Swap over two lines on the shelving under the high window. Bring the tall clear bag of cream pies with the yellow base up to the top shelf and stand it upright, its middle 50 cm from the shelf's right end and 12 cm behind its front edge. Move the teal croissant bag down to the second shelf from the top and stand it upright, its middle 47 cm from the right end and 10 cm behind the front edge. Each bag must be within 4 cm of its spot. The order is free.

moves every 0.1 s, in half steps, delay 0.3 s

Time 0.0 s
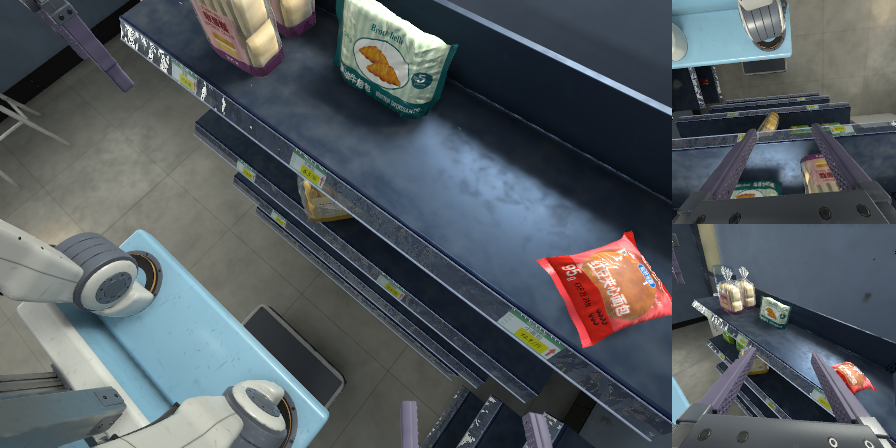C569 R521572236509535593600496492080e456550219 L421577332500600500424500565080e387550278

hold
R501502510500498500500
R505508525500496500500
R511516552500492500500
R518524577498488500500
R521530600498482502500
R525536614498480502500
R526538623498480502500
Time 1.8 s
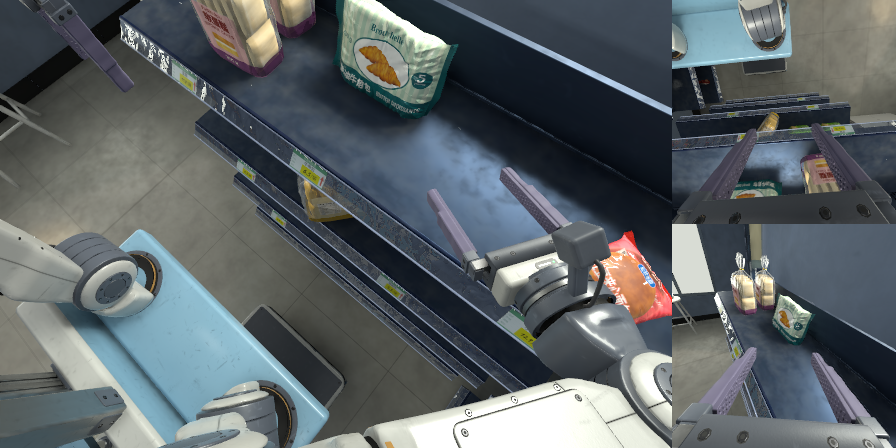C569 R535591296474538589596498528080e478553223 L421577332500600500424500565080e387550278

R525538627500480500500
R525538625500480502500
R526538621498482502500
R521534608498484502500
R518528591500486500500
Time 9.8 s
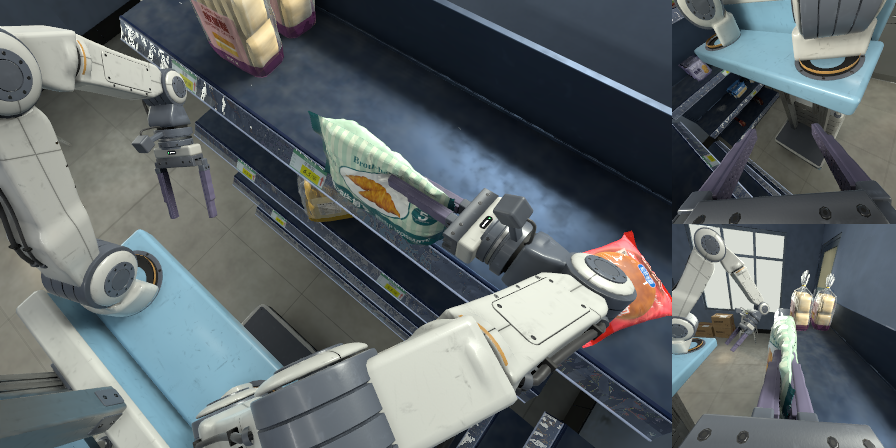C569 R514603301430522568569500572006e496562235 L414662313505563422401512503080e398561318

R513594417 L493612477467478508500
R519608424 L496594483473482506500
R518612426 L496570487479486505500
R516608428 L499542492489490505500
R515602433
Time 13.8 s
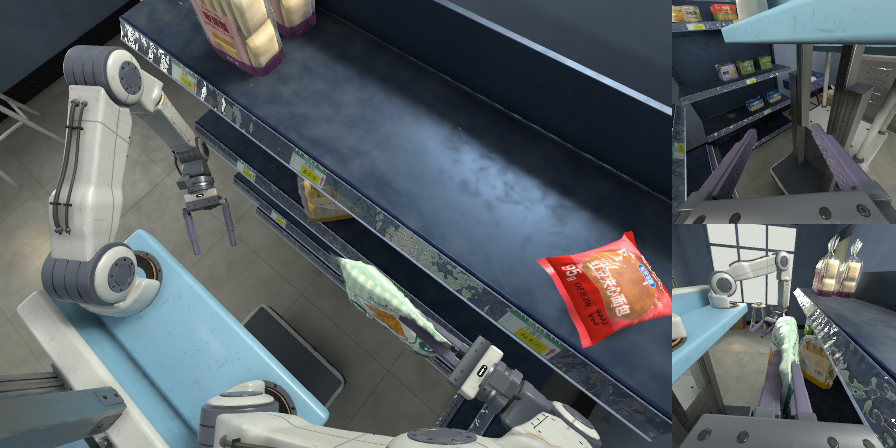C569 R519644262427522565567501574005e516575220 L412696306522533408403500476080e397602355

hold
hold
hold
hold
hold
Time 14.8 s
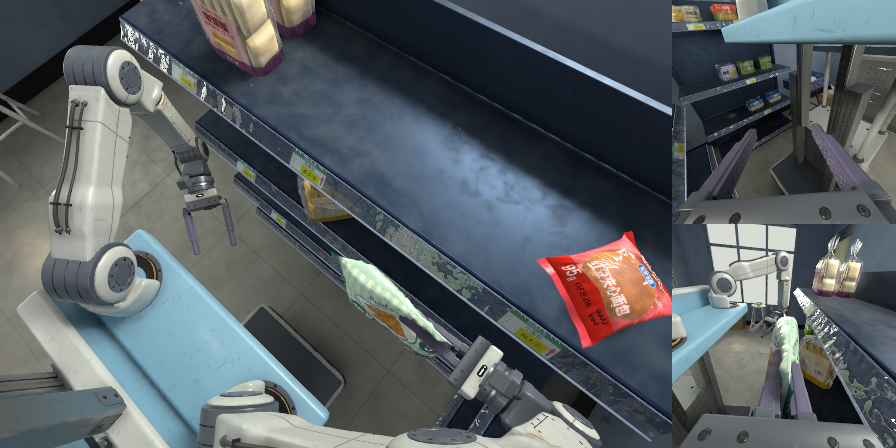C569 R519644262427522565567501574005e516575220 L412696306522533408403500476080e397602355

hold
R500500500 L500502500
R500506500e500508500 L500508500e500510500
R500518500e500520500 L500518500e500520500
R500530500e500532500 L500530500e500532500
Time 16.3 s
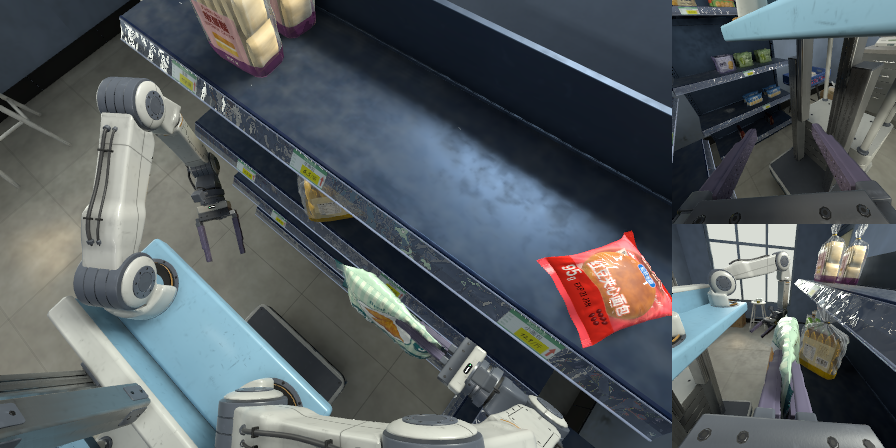C569 R519663262427522565567501574005e517592220 L412715306522533408403500476080e397620356

R500548500e500550500 L500550500e500550500
R500548498e500550500 L500550500e500552500
R500550498e500552500 L498552500e500552500
R500550500e500552500 L500550500e500552500
R500548500e500552500 L500548500e500550500
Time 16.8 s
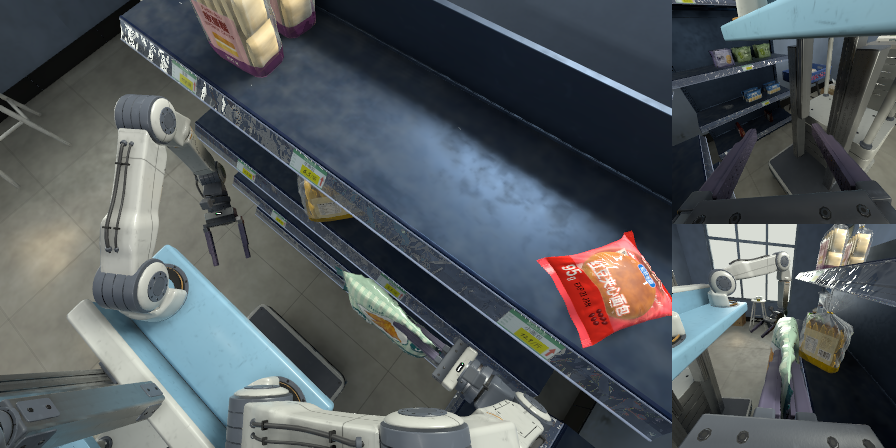C569 R519674262427522565567501574005e517604220 L412726306522533408403500476080e397631356

R500550500e500550500 L500550500e500550500
R500548500e500550500 L500548500e500550500
R500548500e500550500 L500550500e500550500
R500548500e500550500 L500548500e500550500
R500548500e500550500 L500550500e500550500
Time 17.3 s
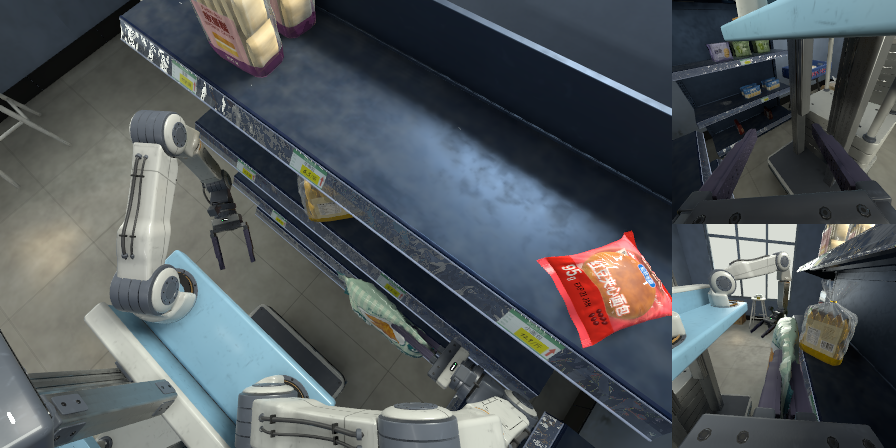C569 R519686262427522565567501574005e517615220 L412738306522533408403500476080e397643356

R500544500e498548500 L500546500e500546498
R500536500e494544499 L500536500e499538496
R500524500e494532499 L498524500e499526496
L498512500
hold
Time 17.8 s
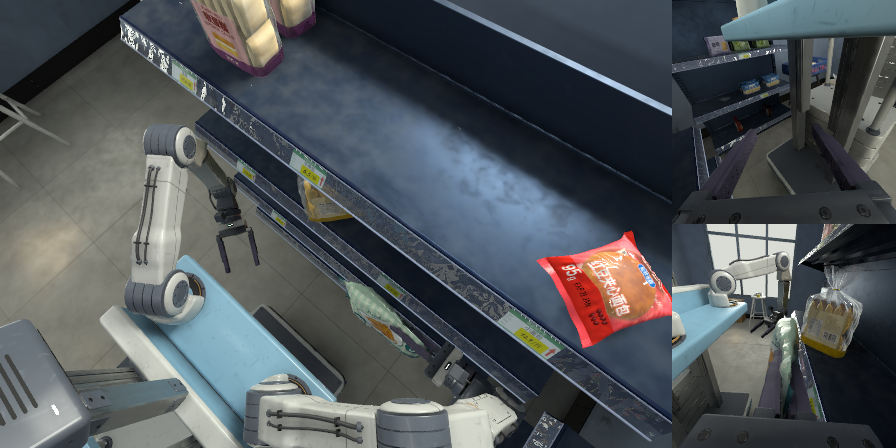C569 R519697262427522565567501574005e517627220 L412749306522533408403500476080e397654356

hold
hold
hold
hold
hold
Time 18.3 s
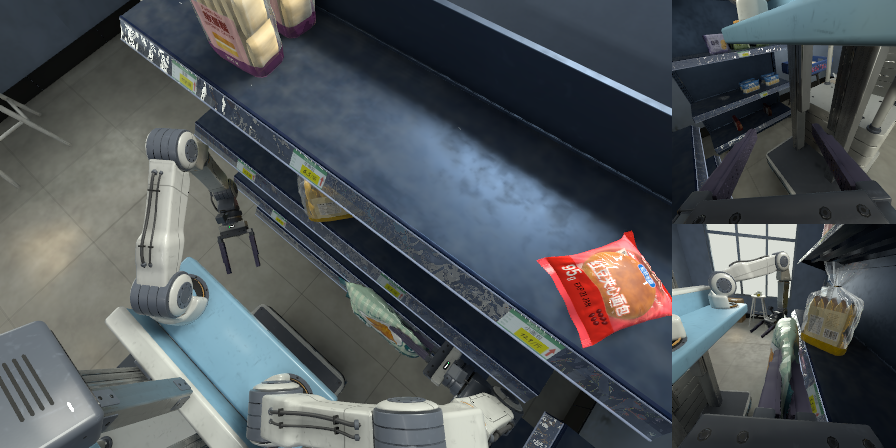C569 R519699262427522565567501574005e516630220 L412751306522533408403500476080e396657355

hold
hold
hold
hold
hold
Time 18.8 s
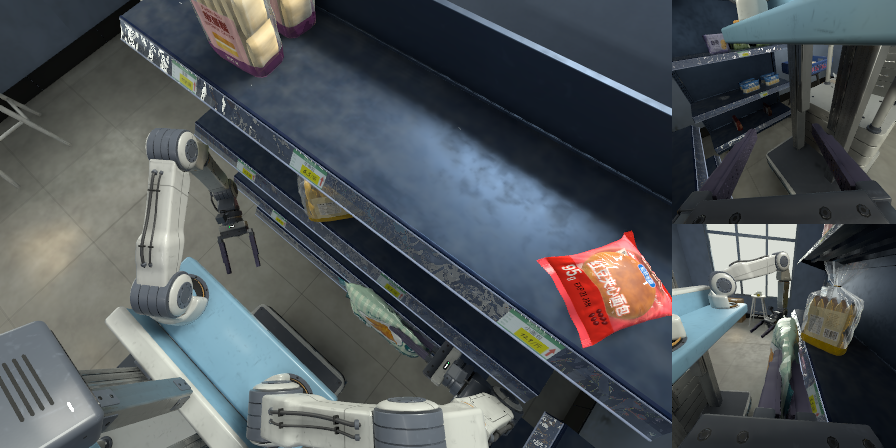C569 R519699262427522565567501574005e516630220 L412751306522533408403500476080e396657355

hold
hold
hold
hold
hold
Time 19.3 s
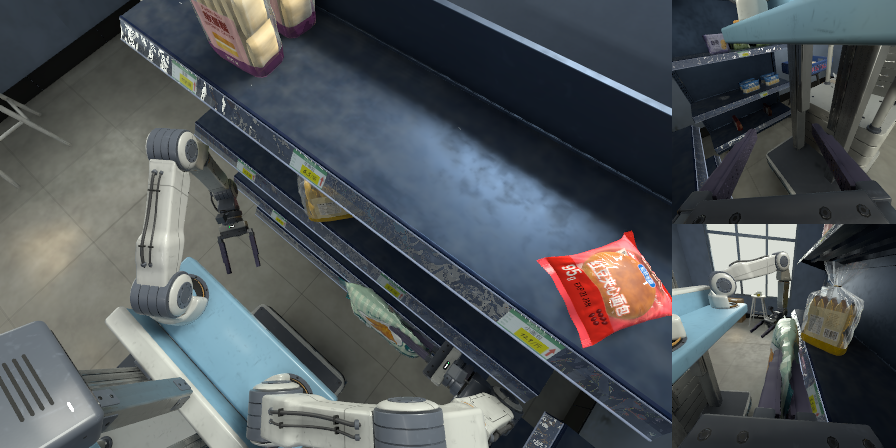C569 R519699262427522565567501574005e516630220 L412751306522533408403500476080e397657355

hold
hold
hold
hold
hold
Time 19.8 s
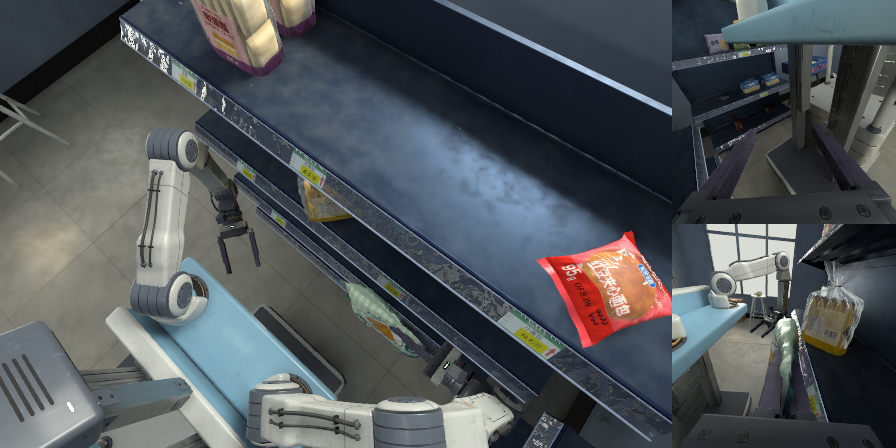C569 R519699262427522565567501574005e516630220 L412751306522533408403500476080e397657355

hold
hold
hold
hold
hold
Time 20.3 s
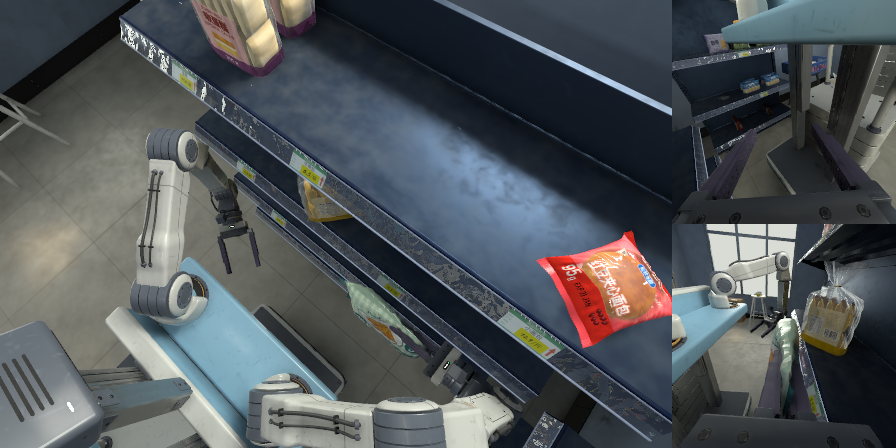C569 R519699262427522565567501574005e516630220 L412751306522533408403500476080e397657355

hold
hold
hold
hold
hold
hold
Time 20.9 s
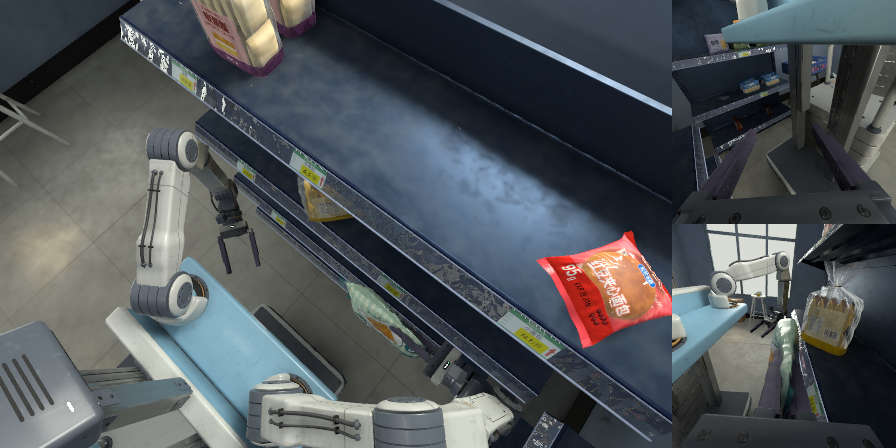C569 R519699262427522565567501574005e516630220 L412751306522533408403500476080e397657355

hold
hold
hold
hold
hold
hold
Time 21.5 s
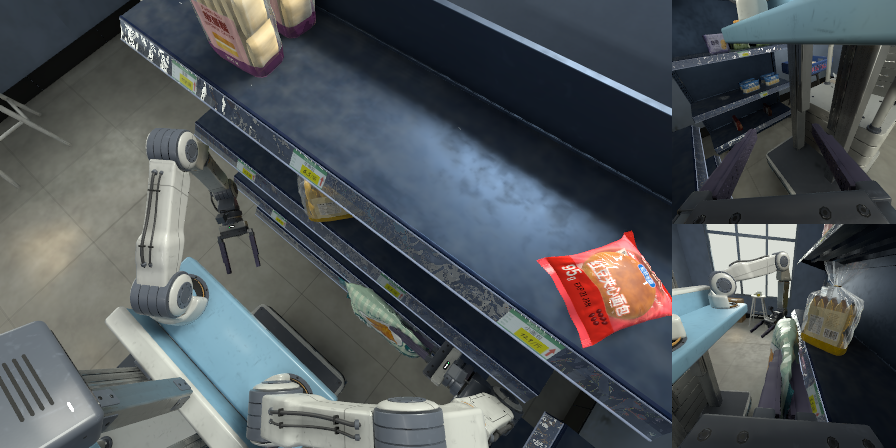C569 R519699262427522565567501574005e516630220 L412751306522533408403500476080e397657355

hold
hold
hold
hold
hold
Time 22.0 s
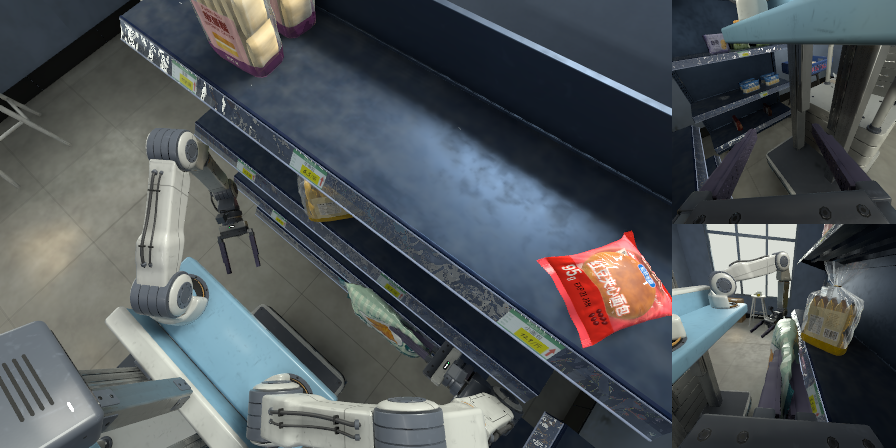C569 R519699262427522565567501574005e516630220 L412751306522533408403500476080e397657355

hold
hold
hold
L509488507498496498500
L520474517497490495500
L538450533495480493500
